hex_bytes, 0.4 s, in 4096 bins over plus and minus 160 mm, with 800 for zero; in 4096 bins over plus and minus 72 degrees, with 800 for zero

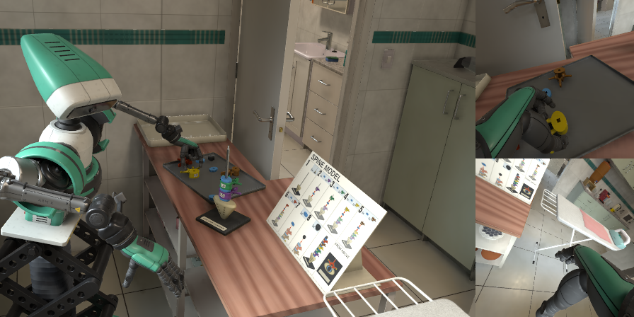R -140 731 889, 0 100 0, 100 0 2, 96, tips 15 -12 123, 21 106 124, 4 106 125, -13 107 122, -28 104 102. L -125 903 1879, 21 93 -30, -81 -1 -59, 39, tips 15 -10 124, 15 -84 126, 6 -43 74, -9 -40 66, -22 -39 60. Base. Camera 958, 3 41 91, 100 -7 0

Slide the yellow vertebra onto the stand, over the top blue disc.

8008008008008008000008008008008008008008008008008008008008008008007997D48FE8057FF7F2B937FF79380080086B800800800800800800800800800800800800800
